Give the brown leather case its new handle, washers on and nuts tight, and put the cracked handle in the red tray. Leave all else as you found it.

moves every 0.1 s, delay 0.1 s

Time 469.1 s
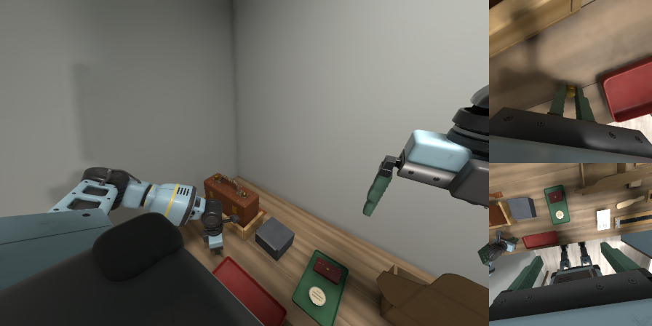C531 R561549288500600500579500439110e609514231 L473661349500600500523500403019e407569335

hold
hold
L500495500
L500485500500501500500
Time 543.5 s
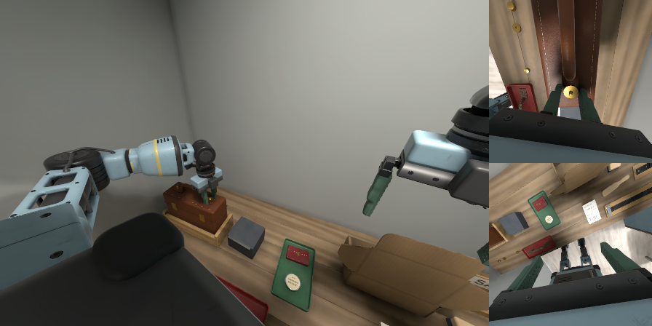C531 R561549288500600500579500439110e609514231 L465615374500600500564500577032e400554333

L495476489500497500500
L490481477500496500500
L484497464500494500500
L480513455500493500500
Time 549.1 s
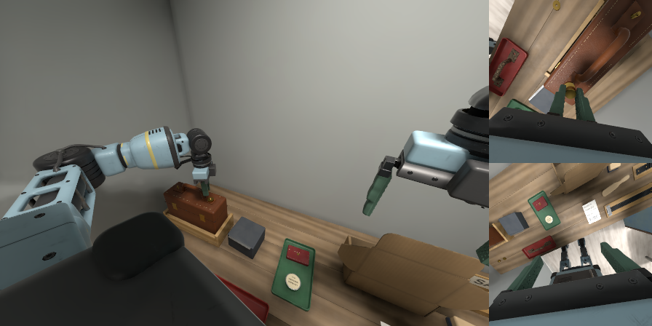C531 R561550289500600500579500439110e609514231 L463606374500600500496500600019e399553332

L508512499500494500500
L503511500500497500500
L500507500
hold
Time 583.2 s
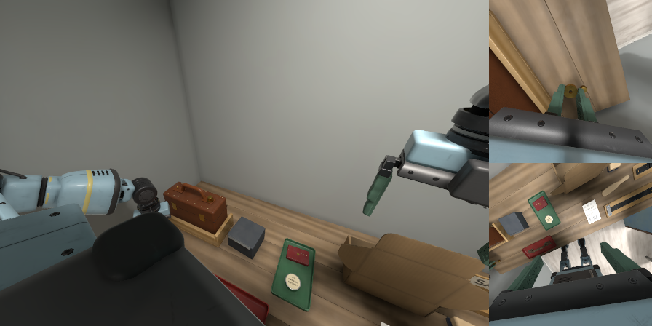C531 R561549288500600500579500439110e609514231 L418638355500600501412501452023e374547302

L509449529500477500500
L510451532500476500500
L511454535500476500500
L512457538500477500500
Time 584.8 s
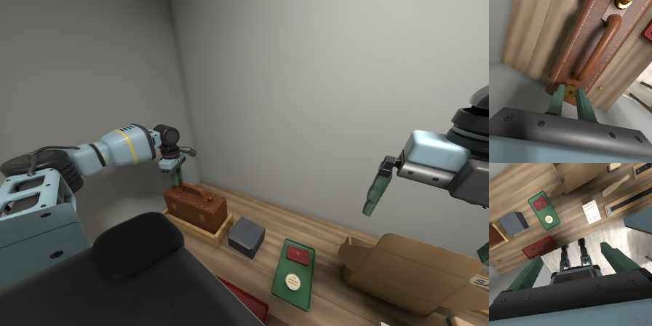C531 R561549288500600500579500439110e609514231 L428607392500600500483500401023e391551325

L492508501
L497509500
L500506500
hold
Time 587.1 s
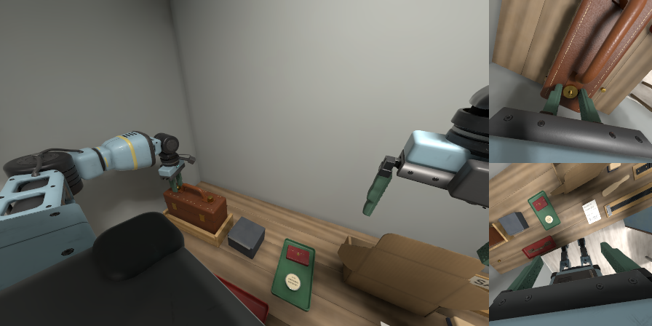C531 R561549288500600500579500439110e609514231 L426616392500600500483500401032e390552325

L499495500
L500484500500498500500
L497476495500491500500
L491477485500481500500
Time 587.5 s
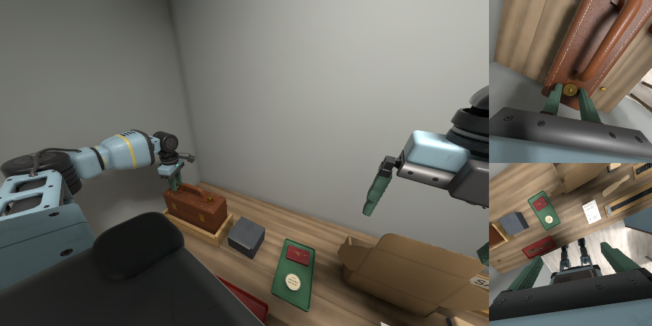C531 R561549288500600500579500439110e609514231 L426611392500600500486500401032e389551323

L483488472500470500500
L476504462500462500500e472496466
L473520457500457500500e472497461
L475531458500456499500
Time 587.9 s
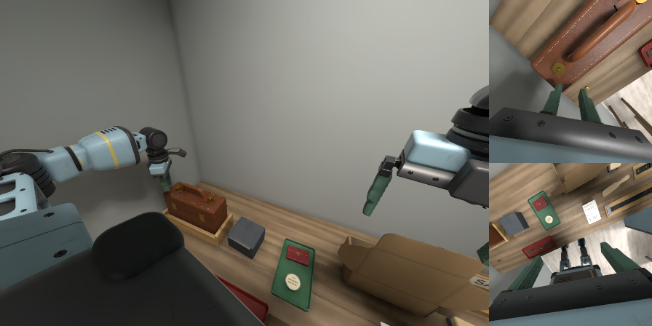C531 R561549288500600500579500439110e609514231 L417609379500600500533500406032e378549310

L477538461499455500500
L480542466499455500500
L483547472500456500500
L485550477500456500500
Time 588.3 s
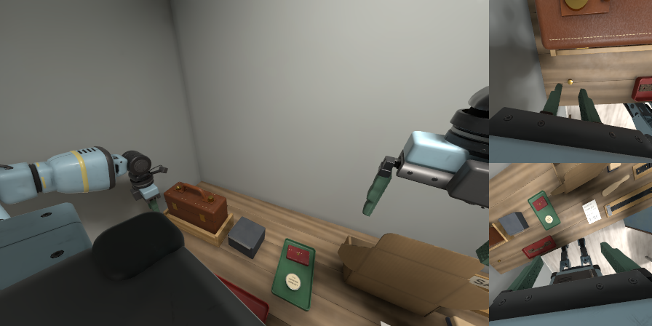C531 R561550289500600500579500439110e609514231 L408627363500600500585500447032e373546299

L489549483500459500500e501504502
L493544490500465500500e503508507
L497534495500472500500
L499524498500481500500
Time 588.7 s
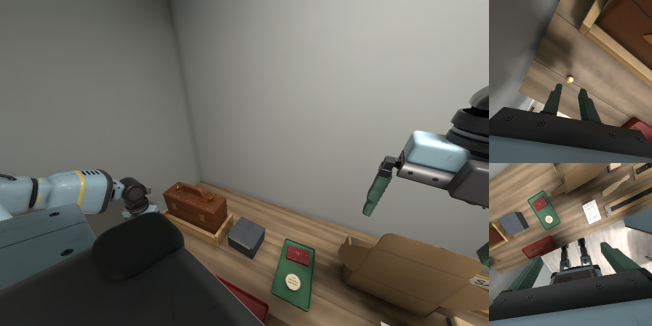C531 R561549288500600500579500439110e609514231 L404647356500600499600500502032e374548302

L499515498500489500500
L500506499500495500500
hold
hold
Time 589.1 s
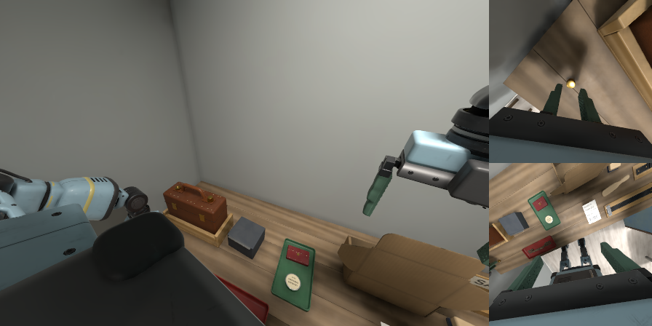C531 R561549288500600500579500439110e609514231 L404652356500600499599500517032e375549304

L500508500
L501516500
L501519500
L500518500
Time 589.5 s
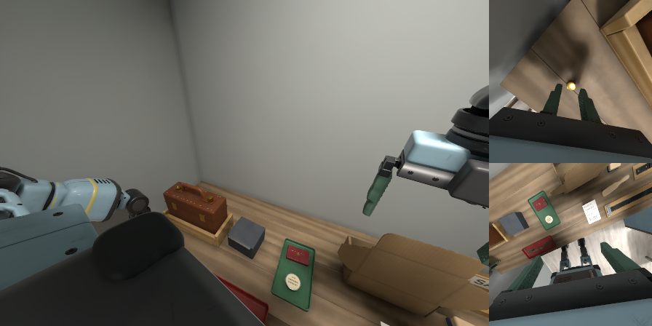C531 R561549288500600500579500439110e609514231 L404656356500600499599500517032e376549306

L500515500
L500510500501500500500
L500505500
hold
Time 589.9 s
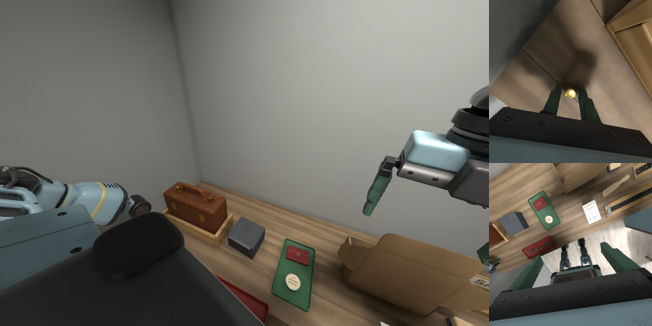C531 R561549288500600500579500439110e609514231 L404662356500600500599500517032e379551310

hold
L500500500500500500468
hold
hold
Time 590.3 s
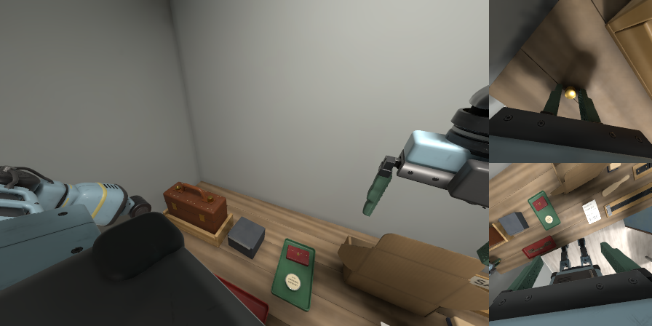C531 R561549288500600500579500439110e609514231 L404663356500600500599500517020e379551310

hold
hold
hold
L500493500500497500500
L500480500500491500500
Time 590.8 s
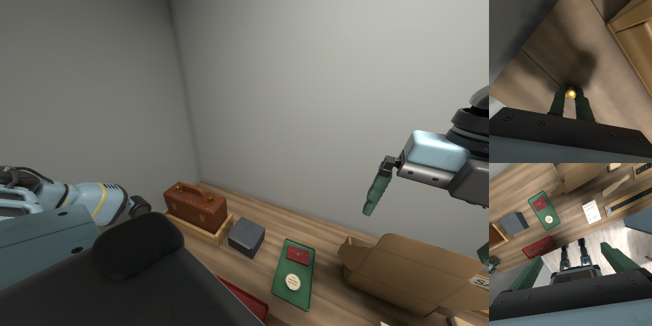C531 R561549288500600500579500439110e609514231 L404662356500600500598500519019e378551309

L502464502500479500500
L504450506500465499500e487493476
L507442511500456499500e489495478
L510441517499452500500e495497489
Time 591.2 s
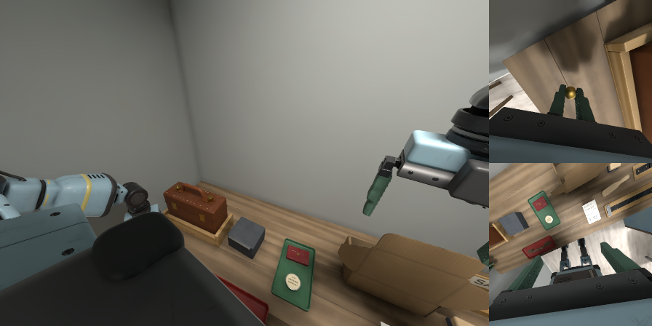C531 R561549288500600500579500439110e609514231 L406641359500600501579499561019e373548300

L513443523499451500500e501500502
L517446530500451500500e505502511
L520450536500451500500e512504524
L523457540500451500500
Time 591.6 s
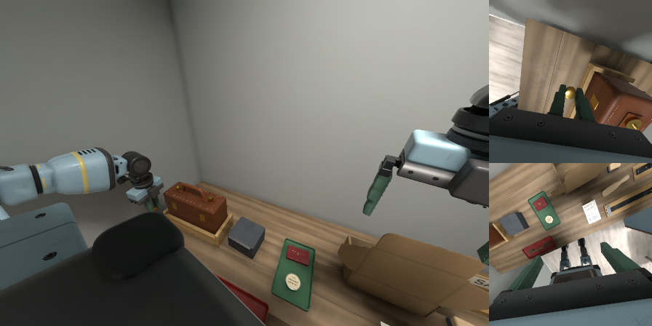C531 R561549288501600500579500439110e609514231 L411620369500600500526500597019e374548301

L524465542500454500500
L523476541500459500500
L519488534500467500500
L513500522501477500500
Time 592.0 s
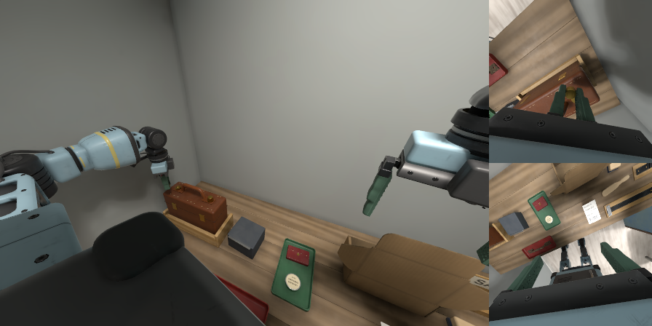C531 R561549288500600500579500439110e609514231 L422606388500600499457501590019e386550319

L507505512501487500500
hold
L500501501500499500500
L500500500
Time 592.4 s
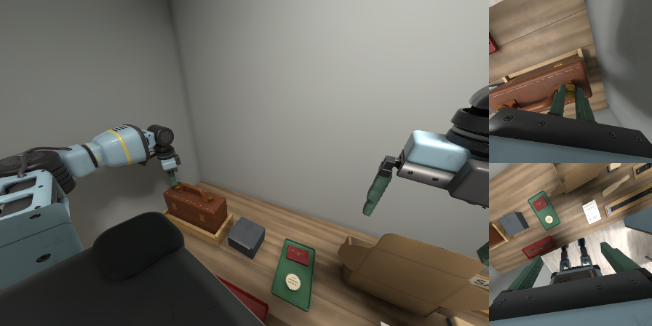C531 R561549288500600500579500439110e609514231 L423607391500600500446500584019e388550322

hold
L503501501500498500500
L506503504500495500500
L507506505500495500500
L504509503
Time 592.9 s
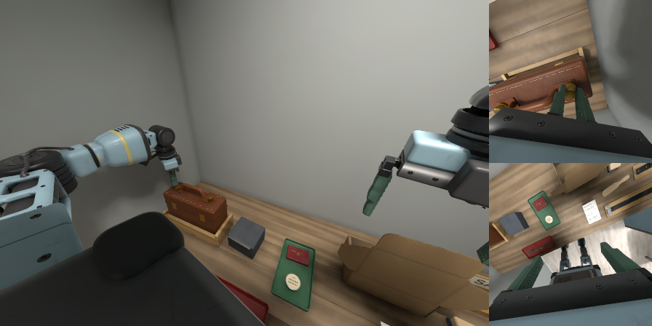C531 R561549288500600500579500439110e609514231 L425608392500600500443500582019e389551323

L501508501500499500500
hold
hold
hold
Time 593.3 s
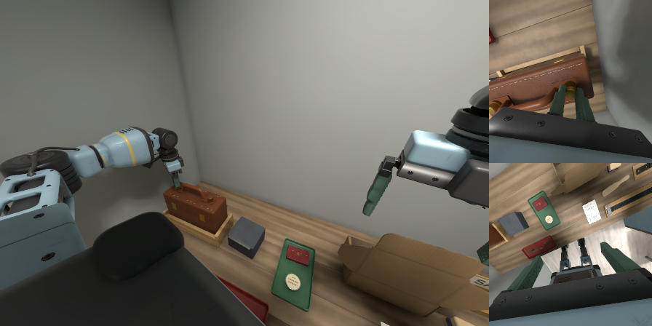C531 R561549288500600500579500439110e609514231 L426611392500600500441500581019e390551324

hold
L500501499
L500502499
L500504499
L500505500
L500505500
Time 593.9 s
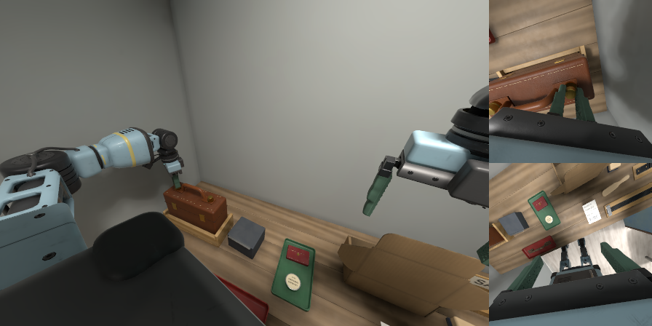C531 R561549288500600500579500439110e609514231 L426612392500600500441500581019e390551324

L500505500
hold
L500501500
hold
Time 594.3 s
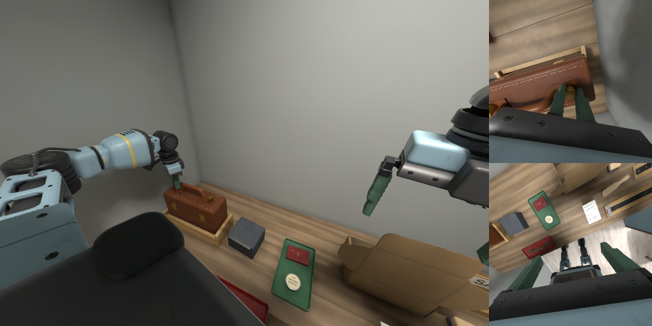C531 R561549288500600500579500439110e609514231 L426613392500600500441500581019e390551324

hold
L500501500500509500500
L500501500500520500500
L500501500500535500500
L500501500500549500500
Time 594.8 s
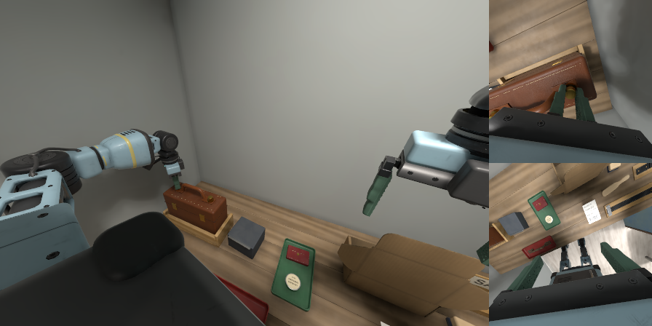C531 R561549288500600500579500439110e609514231 L426613392500600500453500588019e390551324

L500501500500556500500
L500501500500557500500
L500501500500557500500
L500501500500558500500
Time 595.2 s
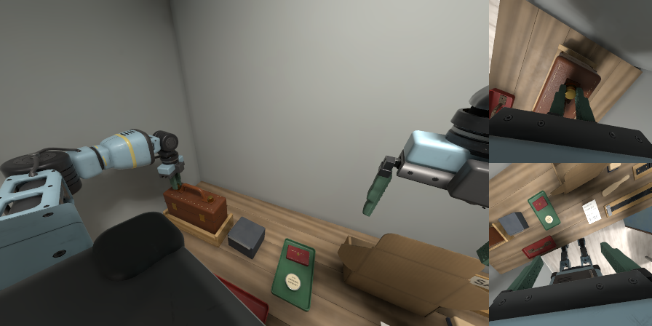C531 R561549288500600500579500439110e609514231 L426613392500600500538500592019e390552324

L500501500500558500500
L500501501500558500500
L500501501500557500500
L500501501500557500500
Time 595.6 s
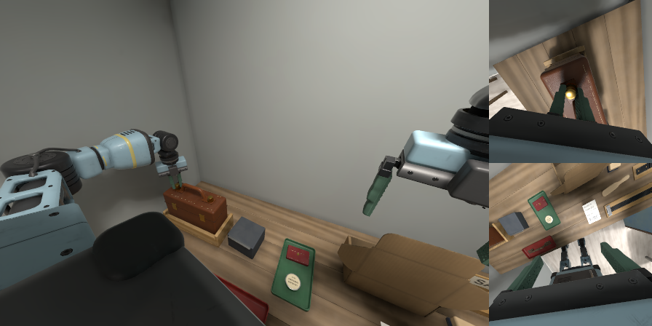C531 R561549288500600500579500439110e609514231 L426613392500600500591500541019e390552324

L500501501500557500500
L500501501500557500500
L500501501500557500500
L500501501500557500500
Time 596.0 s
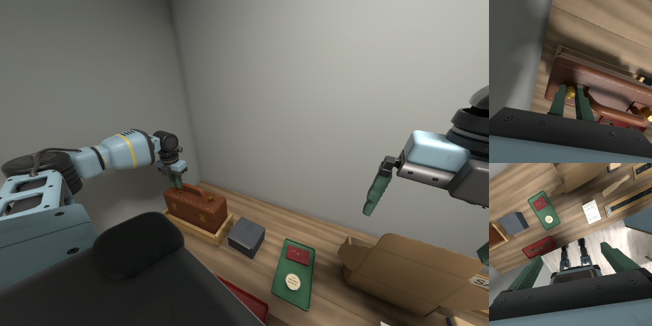C531 R561549288500600500579500439110e609514231 L426613393500600500586500449019e390552325

L500501501500557500500
L500501501500557500500
L501501500500557500500
L501501500500557500500
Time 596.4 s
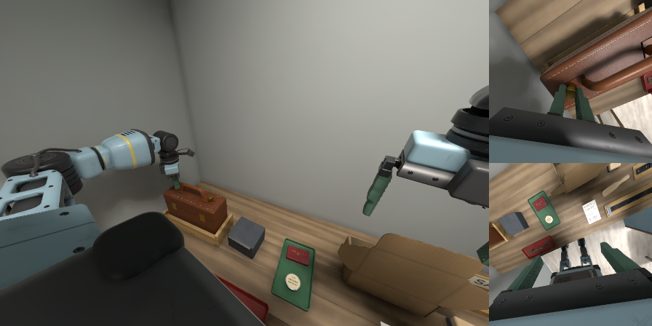C531 R561549288500600500579500439110e609514231 L426613393500600500517500402019e390552325

L501501500500557500500
L500501500500557500500
L500501500500557500500
L501501500500557500500
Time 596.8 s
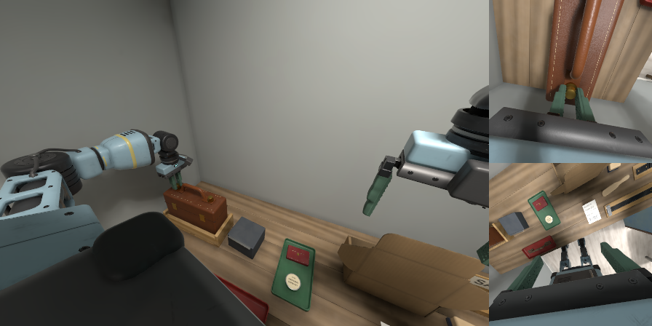C531 R561549288500600500579500439110e609514231 L426613392500600500446500416019e390552324

L501501500500557500500
L500500500500557501500
L500500500500555501500
L500500500500537500500
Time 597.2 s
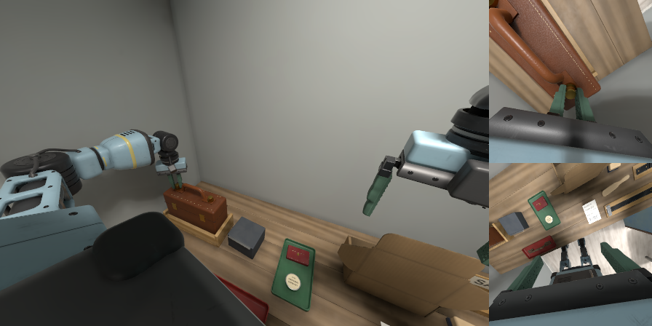C531 R561549288500600500579500439110e609514231 L426614392500600500401500486019e390552324

L500500500500515500500
hold
hold
L501500500500491500510
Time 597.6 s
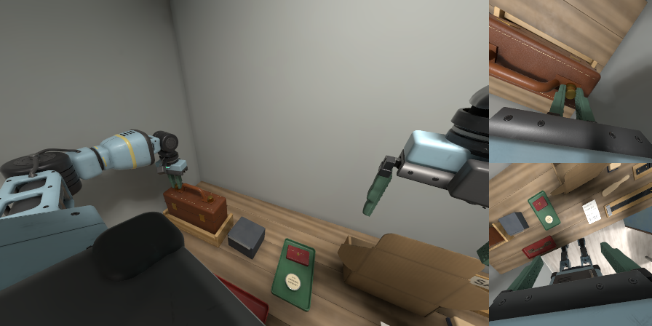C531 R561549288500600500579500439110e609514231 L426614392500600500402500520019e390552324

L500500500500480500507
L500499501500465500500
L501499501500451500500
L501499500500445500500
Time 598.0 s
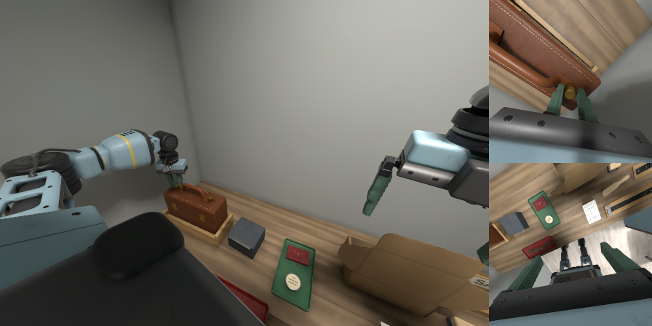C531 R561549288500600500579500439110e609514231 L426613392500600500401500490026e390552324

L500499500500443500500
L499499500500443500500
L499499500500443500500
L500499500500443500500
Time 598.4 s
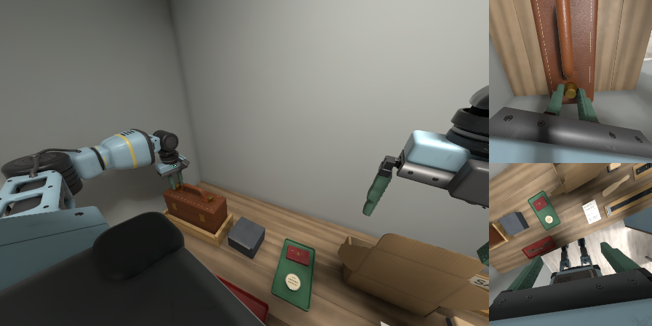C531 R561549288500600500579500439110e609514231 L426613392500600500450500413026e390552324

L500499500500443500500
L500499500500443500500
L500499500500443500500
L500500500500443500500
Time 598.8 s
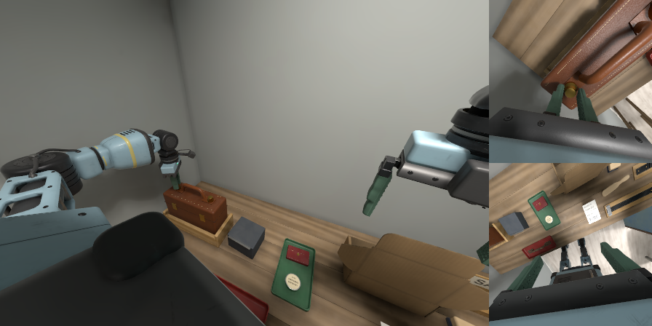C531 R561549288500600500579500439110e609514231 L426612392500600500533500406026e390552324

L500500500500444500500
L500500500500444500500
L500500500500443500500
L500500500500443500500
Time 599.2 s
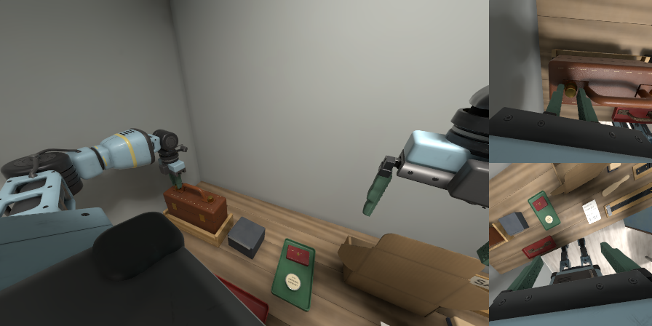C531 R561549288500600500579500439110e609514231 L426612392500600500588500453026e390552324

L500500500500443500500
L500500500500443500500
L500500500501443500500
L500500500501443500500
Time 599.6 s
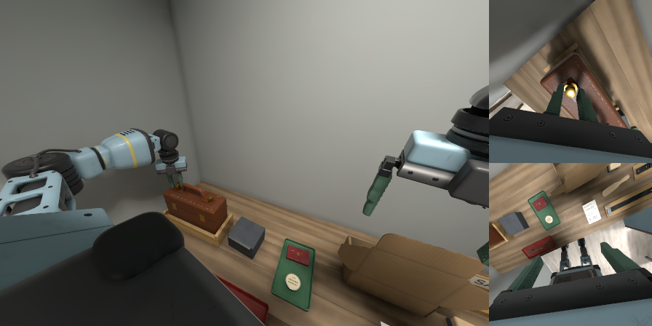C531 R561549288500600500579500439110e609514231 L426612392500600500589501546026e390553324

L500500500500444499500
L500500500500443499500
L500501500500443500500
L500500500500444500500
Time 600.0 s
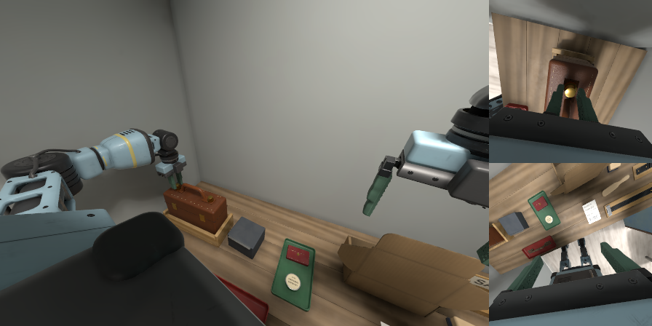C531 R561549288500600500579500439110e609514231 L426612392500600500524500597026e390553324

L500500500500444500500
L500500500500445500500
L500500500500462500500
L500500500500485500500
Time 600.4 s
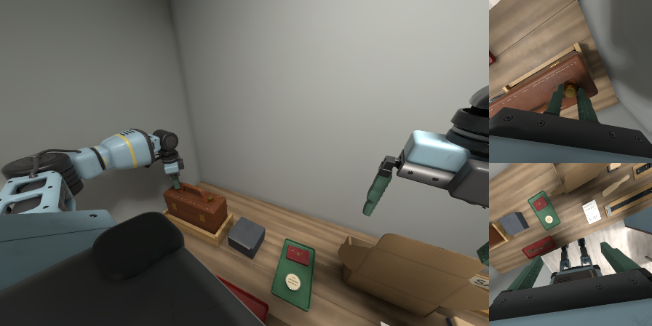C531 R561549288500600500579500439110e609514231 L426612392500600500446500584026e390553324

hold
hold
L500500500500509500474
L500500500500520500500
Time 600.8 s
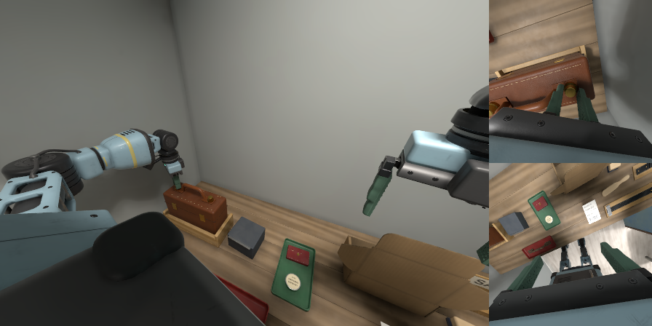C531 R561549288500600500579500439110e609514231 L426612392500600500442500582026e390553324

L500500500500536500500
L500500500500549500500
L500500500500555500500
L500500500500557500500
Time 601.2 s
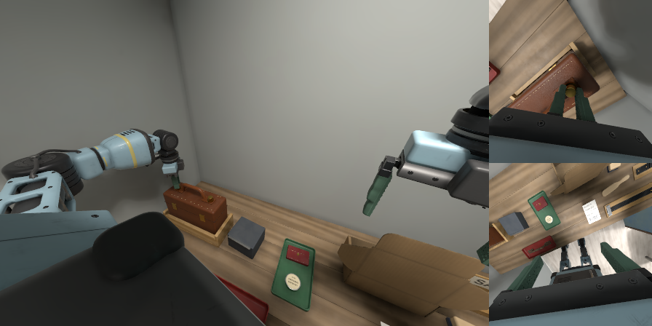C531 R561549288500600500579500439110e609514231 L426612392500600500498500600019e390553324

L500500500500557500500
L500500500500557500500
L500500500500557500500
L500500500500557500500
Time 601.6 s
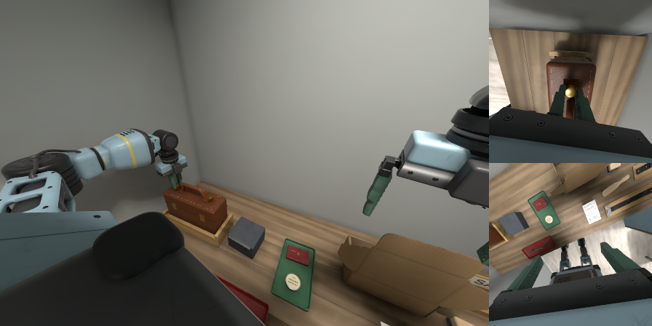C531 R561549288500600500579500439110e609514231 L426612392500600500566500575019e390553324

L500500501500556500500
L500500501500557500500
L500500501500557500500
L500500500500556500500
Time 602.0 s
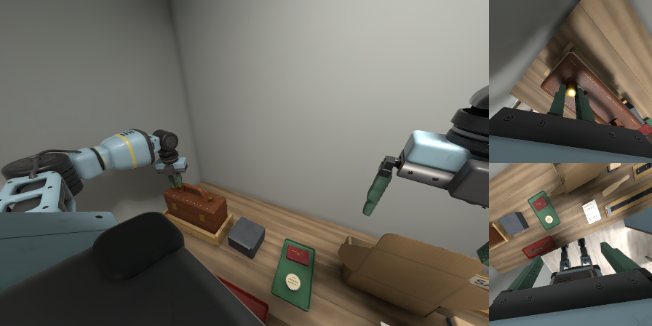C531 R561549288500600500579500439110e609514231 L426612392500600500599500488019e390553324

L500500500500557500500
L500500500500557500500
L501500500500557500500
L501500500500556500500
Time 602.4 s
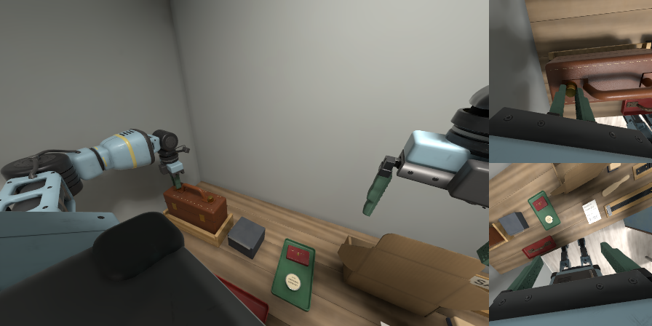C531 R561549288500600500579500439110e609514231 L426613392500600500556500417019e390553324

L501500500500557500500
L501500500500557500500
L501500500500556500500
L501500500500557500500
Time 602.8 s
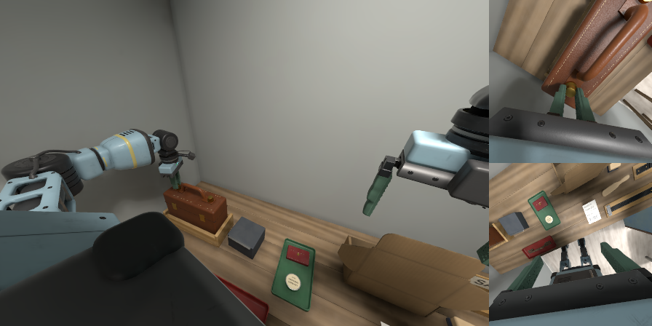C531 R561549288500600500579500439110e610514231 L426613392500600500475500403019e390553324

L501500500500557500500
L501500500500557500500
L501500500500557500500
L501500499500557500500
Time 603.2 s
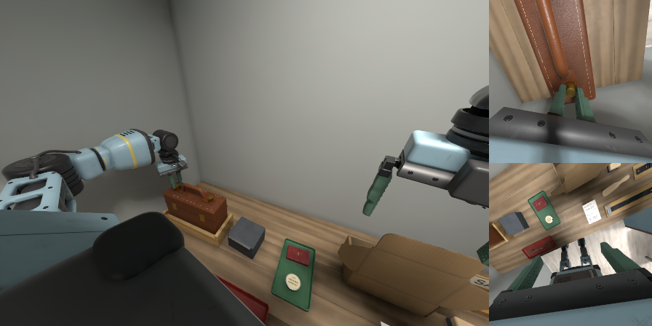C531 R561549288500600500579500439110e609514231 L426613393500600500410500456019e390553324

L500500499500555500500
L500500499500537500500
L500500499500515500500
hold
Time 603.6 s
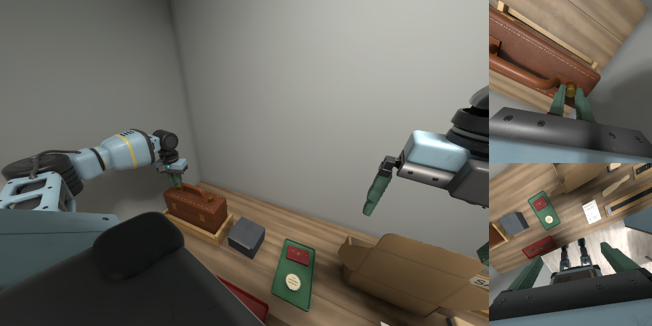C531 R561549288500600500579500439110e609514231 L426613392500600500401500517019e390553324

hold
L500500499500491500510
L500500499500480500507
L500500500500464500500
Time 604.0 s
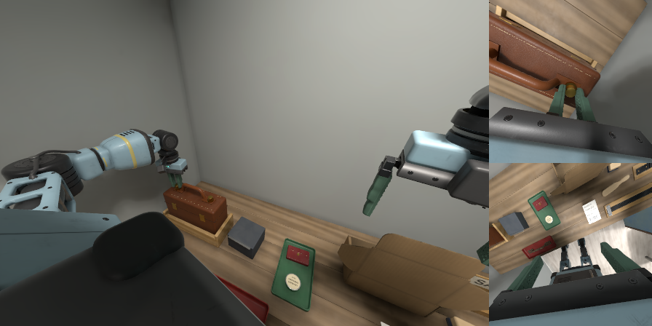C531 R561549288500600500579500439110e609514231 L426613392500600500401500511028e390553324

L500501501500450500500
L500500501500444500500
L500500500500443500500
L500500499500444500500
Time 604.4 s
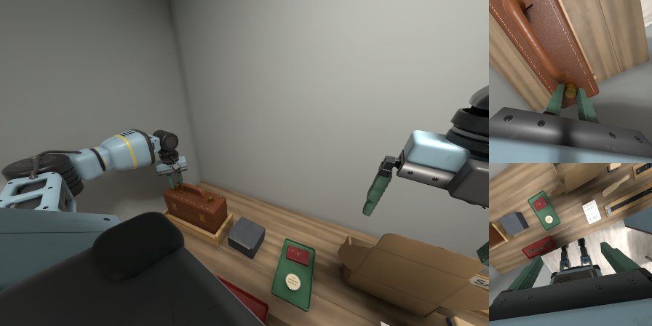C531 R561549288500600500579500439110e609514231 L426613392500600500419500441026e390553324

L500500500500443500500
L500500500500443500500
L500500500500443500500
L500500500500444500500
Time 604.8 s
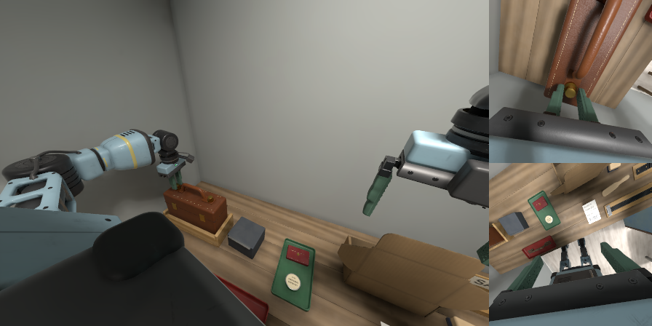C531 R561549288500600500579500439110e609514231 L426613392500600500481500402026e390553324

L500500500500443500500
L500500500500443500500
L500500500500444500500
L500500500500443500500
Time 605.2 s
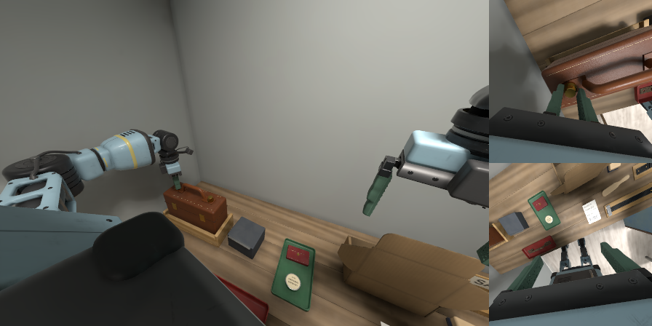C531 R561549288500600500579500439110e609514231 L426613392500600500561500421026e390554324

L500500500500443500500
L500500500501444500500
L500500500501444500500
L500500500500443499500
